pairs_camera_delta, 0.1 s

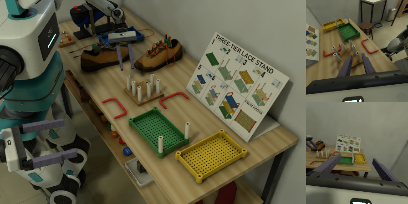R -254 103 961, 88 -16 44, 45 56 -69, 128. L -121 -164 1539, 17 97 -18, -98 15 -16, 38. Camera 979, -1 -77 -64

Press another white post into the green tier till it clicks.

R: position x=+0 y=+0 z=+0 rotation rx=+0.0 ry=+0.0 rz=+0.1 | L: position x=-1 y=+19 z=+5 rotation rx=+0.2 ry=+0.3 rz=+0.8
